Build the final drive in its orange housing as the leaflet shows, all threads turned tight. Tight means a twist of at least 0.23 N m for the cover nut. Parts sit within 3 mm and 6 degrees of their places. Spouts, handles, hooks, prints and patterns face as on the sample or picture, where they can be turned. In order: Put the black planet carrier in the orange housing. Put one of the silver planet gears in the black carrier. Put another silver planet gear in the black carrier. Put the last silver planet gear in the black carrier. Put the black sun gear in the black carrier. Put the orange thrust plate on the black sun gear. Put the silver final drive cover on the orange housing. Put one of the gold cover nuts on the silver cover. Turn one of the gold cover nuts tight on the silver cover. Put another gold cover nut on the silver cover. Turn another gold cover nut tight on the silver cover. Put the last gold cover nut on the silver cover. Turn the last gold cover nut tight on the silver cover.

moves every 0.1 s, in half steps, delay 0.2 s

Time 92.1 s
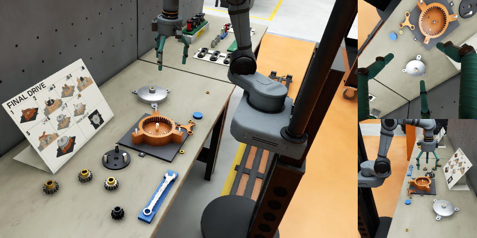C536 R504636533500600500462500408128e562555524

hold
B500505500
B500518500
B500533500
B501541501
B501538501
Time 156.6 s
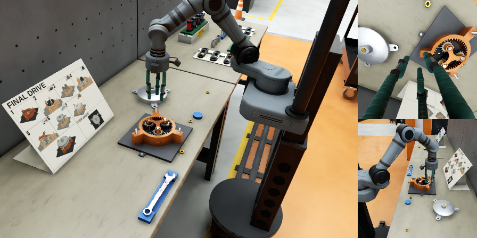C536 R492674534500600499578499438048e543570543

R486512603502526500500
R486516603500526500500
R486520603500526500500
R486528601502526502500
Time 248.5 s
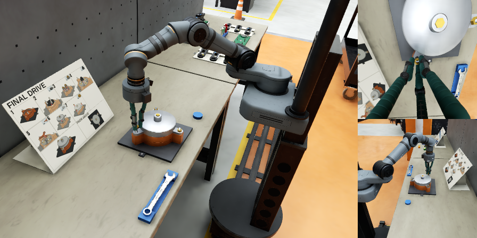C536 R476682480500600500597500525016e526590506

R500504500
R500506500
R500510500
R500510500
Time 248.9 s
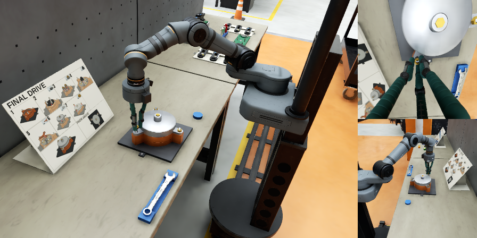C536 R476682480500600500597500524016e526590506

R500512500
R500512500
R500510500
R500506500
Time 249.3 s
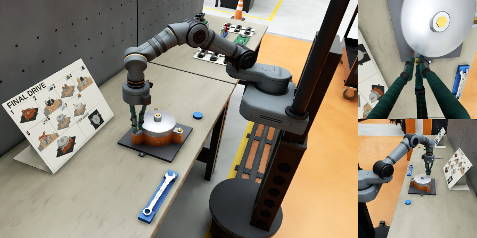C536 R476685480500600501597500525016e526591506

hold
hold
R500502500500542500500
R500502500500586500500e501506504
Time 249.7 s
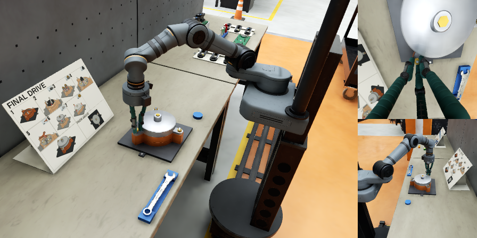C536 R476685480500600500597500524016e525592506

R500502500500602498500
R500502500498604500500
R500502500500604500500
R500502500500594500510
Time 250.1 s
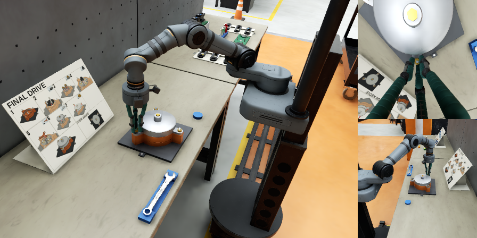C536 R476685480500600500589500455016e525592506

R500502500500560500504
hold
hold
hold
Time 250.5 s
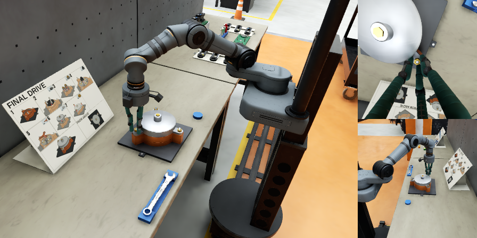C536 R476686480500600500560500420026e525592506

hold
hold
hold
R500498500
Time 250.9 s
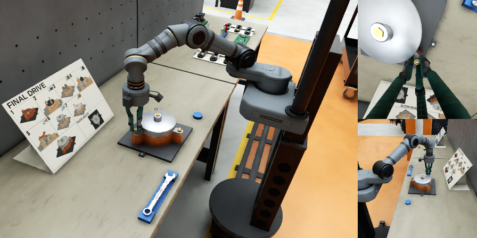C536 R476686480500600500560500420020e525592506

R500490500
R500482500500494500500
R500484500500456500500
R500494500500416500494
R500500500500400500500
